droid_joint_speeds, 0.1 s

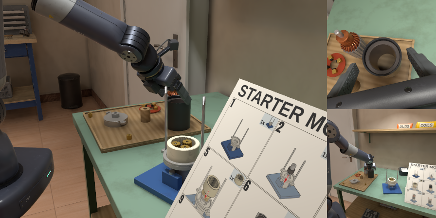R joints -14 22 97 47 35 108, 529 209 111, 41 53 -74, 79 -62 0, 90. Torso joints 423. Camera 577 -656 394, -9 93 -35, 100 9 -1

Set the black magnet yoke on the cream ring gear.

[-0.07, 0.14, -0.04, 0.09, -0.11, -0.07, 0.21, 0.000]
